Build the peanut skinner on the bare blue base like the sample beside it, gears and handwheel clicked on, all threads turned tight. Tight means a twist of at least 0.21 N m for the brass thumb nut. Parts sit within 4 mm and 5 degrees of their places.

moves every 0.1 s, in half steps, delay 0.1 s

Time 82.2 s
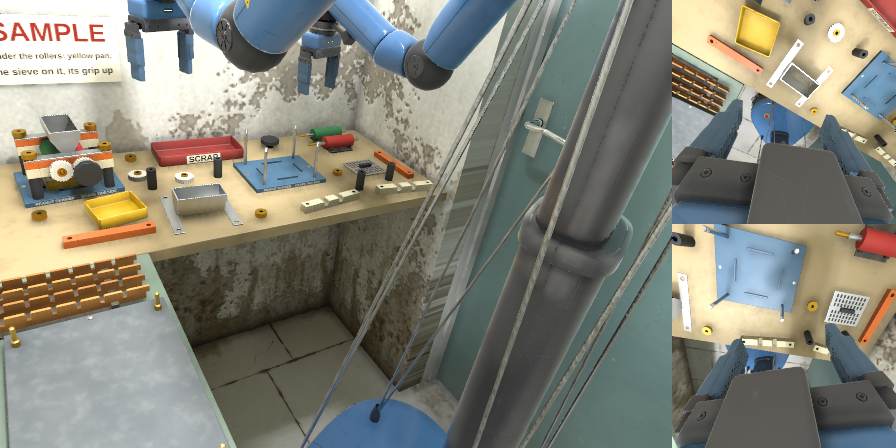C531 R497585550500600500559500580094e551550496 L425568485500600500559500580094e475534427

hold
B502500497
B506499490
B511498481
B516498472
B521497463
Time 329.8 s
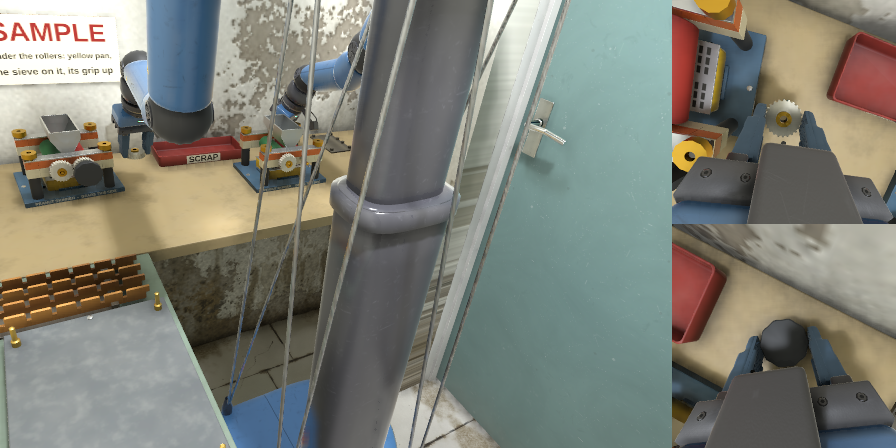C531 R466639594458589517537500593054e524552520 L394627522476593529578500563042e447567435

R502500499500500500490
R502500499500500500490
R500500500500500500490
hold
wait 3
R502482499 L504488502507518510500
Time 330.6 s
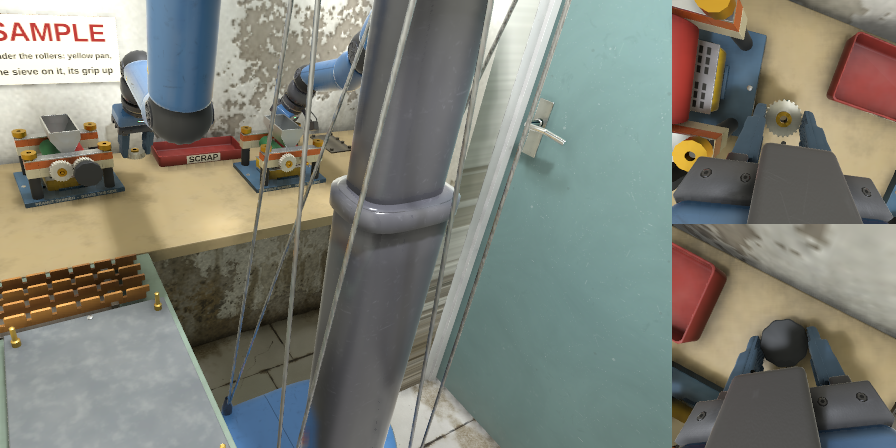C531 R466639594458589517537500593054e524552520 L394627522476593529578500563042e447567435

R504468499501498502500 L509476506515538519500
R514464502 L516474505521550527500
R524466502502500503500 L521476504524558535500
R535468506502502503500 L522482506526558543500
R547472509501504502500 L523486507526554551500
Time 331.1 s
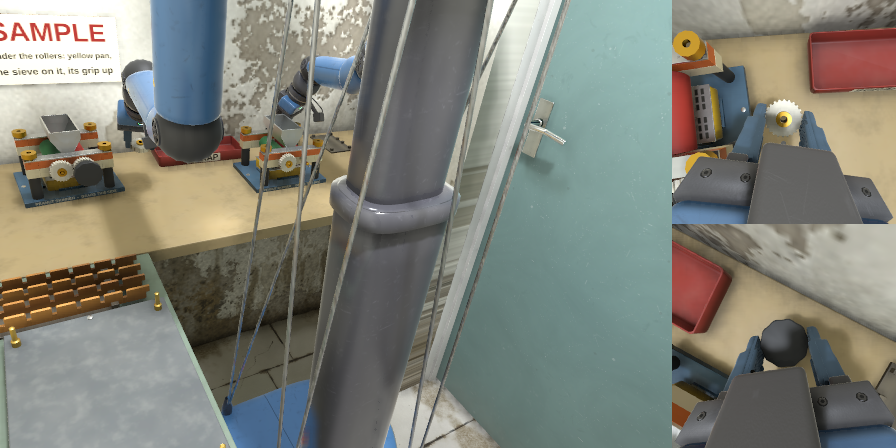C531 R470631594456588518536499593054e528556515 L398621523473580554595514527042e453569424

R561476511501508502500 L523488507525548556500
R567480512501510502500 L522488506525540562500
R556484510501508502500 L520488503523532563500
R543488507501506502500 L518488501519526561500
R525494503 L513492500515516549500
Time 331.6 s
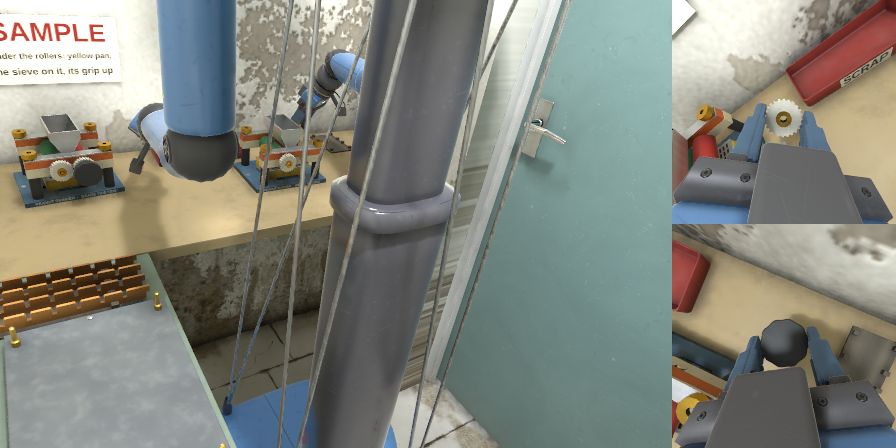C531 R486625597456587522543499590054e536560510 L404618525464546581578563499042e461569410

L508496501508508534500
R501500502 L504498502505504524500
L506498501505504519500
L508498501505504519500
L508496501503504520500
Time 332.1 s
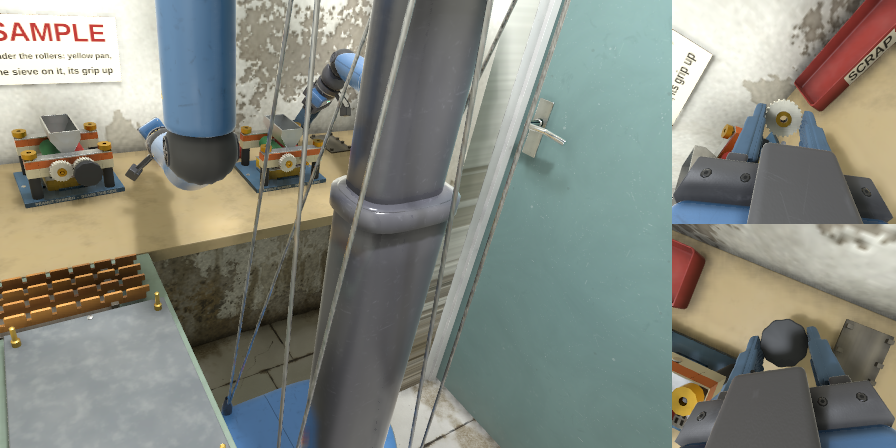C531 R488625597456587522544499590054e538561509 L406617525459529587557582499042e461569407

L506496498503502520500
L509498498505500529500
L514504499505498549500
L516506498505496562500
L512510499501494554500
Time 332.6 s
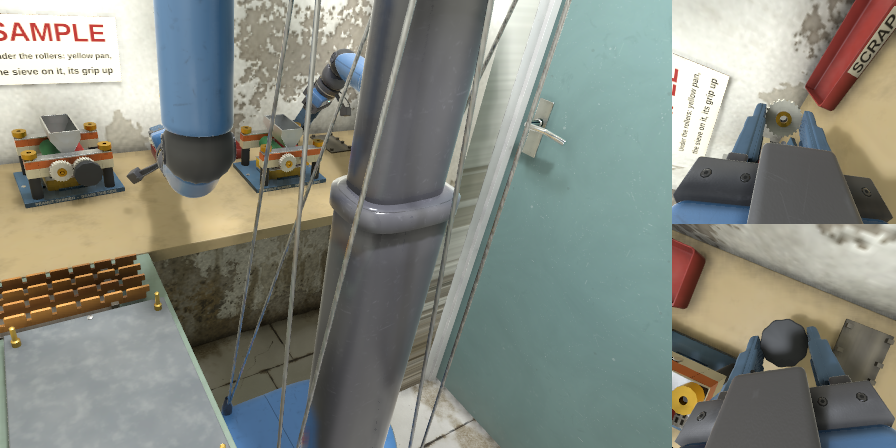C531 R488625597456587522544499590054e538561509 L409617524453511588525597502042e460569408

L506512498499492538500
L502504499500496520500
hold
L500498500500500500500
hold
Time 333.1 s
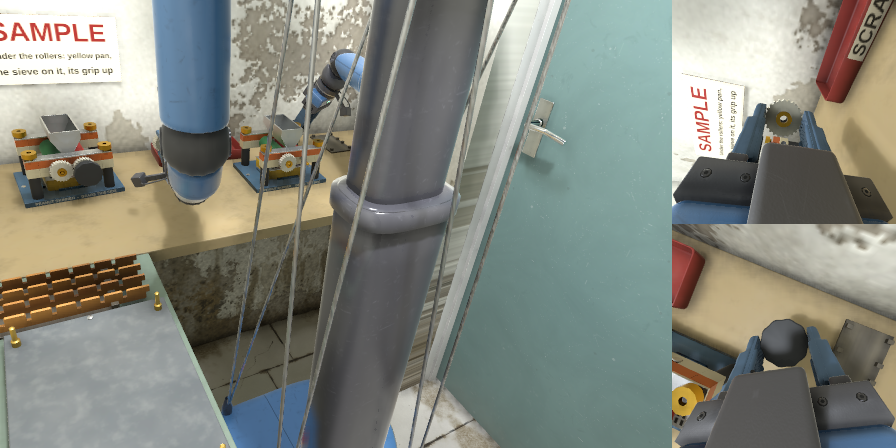C531 R488625597456587522544499590054e538561509 L410619524449499586501600502042e458569414

hold
L500500500 B499499500
B495495500
B489489500
B482481500
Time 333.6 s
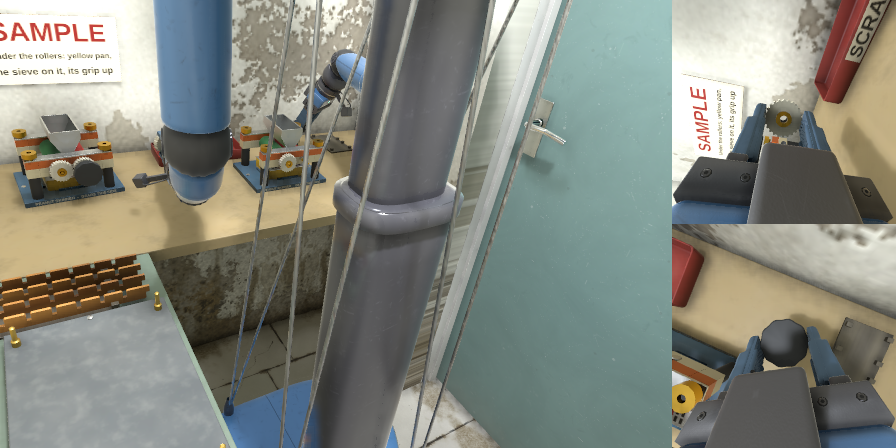C531 R489625597456587522544499590054e539561509 L411620524449499586502600502042e459569414

B477475500
B472470501
B470468501
B469467500
B470468500
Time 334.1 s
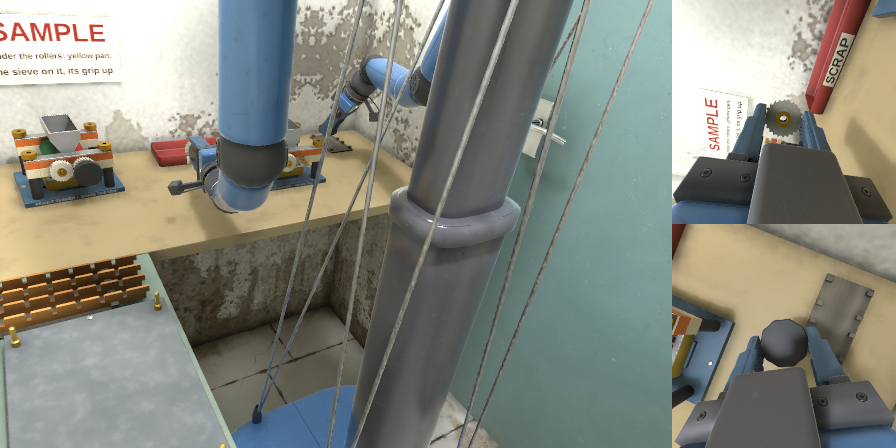C531 R511625592456587522543499590054e557561505 L433619519448499586501600502042e478569410

B472470501
B475474501
B480479500
B485485500
B492491500
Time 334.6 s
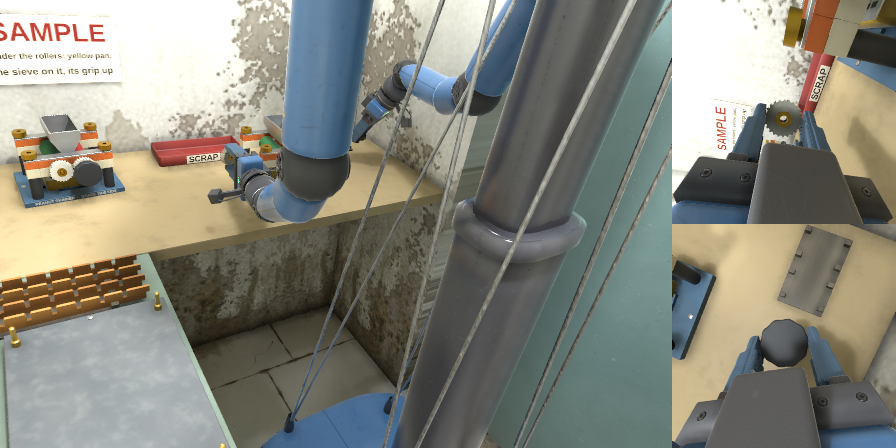C531 R531625588456587522543499590054e579561500 L453619515448499586501600502042e499569405

hold
hold
hold
hold
hold
